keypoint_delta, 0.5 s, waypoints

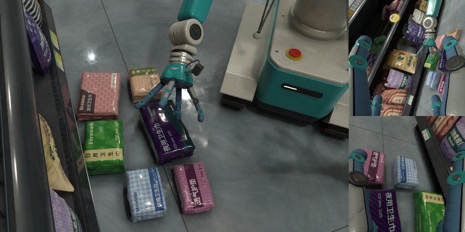R 41 649 490, -15 51 -85, -95 18 27, 126, tips 0 -78 120, 90 0 114, 0 90 114, -90 0 114. L 429 418 407, -94 7 34, 34 28 89, 126, tips 0 73 123, 73 0 123, 0 -73 123, -73 0 123. Camera 835, 6 80 60, 100 -8 0

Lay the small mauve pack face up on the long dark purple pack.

R528534397522489506558569527t500501500i512500490m500512490r488500490 L500500500
